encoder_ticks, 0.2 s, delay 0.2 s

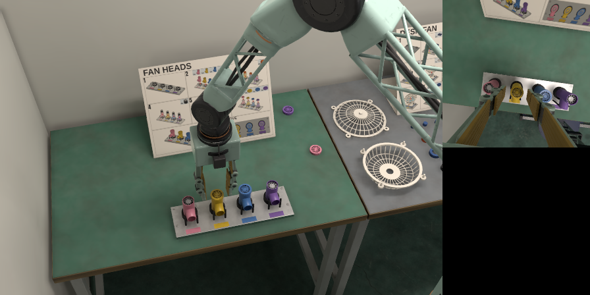R joints 43 47 106 0 26 47, 584 -517 914, 0 0 -100, -100 0 0, 63. Torso joints 215. Base. Camera 758 382 2144, -14 -64 -75, -98 22 -1
2538,2584,3258,2049,2348,2583,63,215,0,0,2048

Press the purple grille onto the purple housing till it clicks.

2589,2538,3250,2050,2403,2532,63,215,0,0,2048
